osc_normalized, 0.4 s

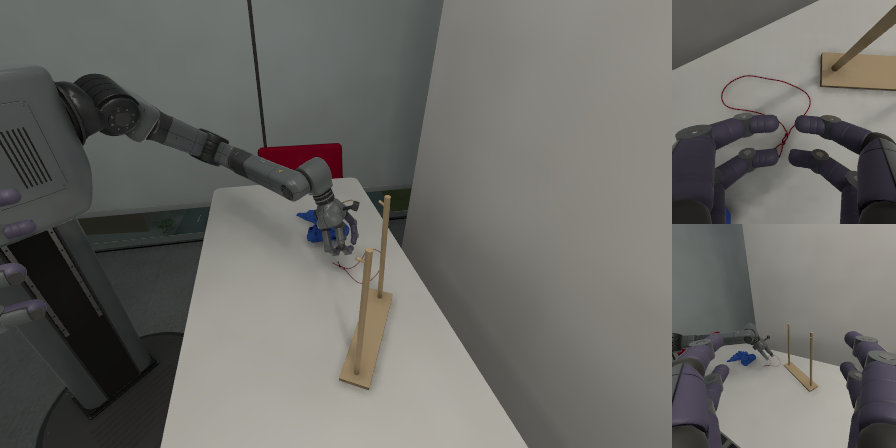R 497 -86 484, 29 95 -7, 96 -29 -1, 151, tips 22 -87 176, 22 87 176, -22 87 176, -22 -87 176. L 554 557 83, 40 11 -91, 27 -96 0, 16, tips 22 20 154, 22 -15 153, -22 -15 153, -22 15 153. Camera 929 -126 699, -44 71 -56, 84 53 2

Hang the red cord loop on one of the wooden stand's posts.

[0.000, 0.000, 0.000, 0.000, 0.000, 0.000, -1.00, 0.000, 0.000, 0.000, 0.000, 0.000, 0.000, 0.000, 0.000, 0.000, 0.000, 0.000, 0.000, 0.038, 0.013, -0.171, 0.000, 0.000, 0.000, 0.69, 0.000, 0.014, 0.010, 0.000, -0.033, 0.014, 0.000, -0.033, 0.014, 0.000, 0.033, 0.014]
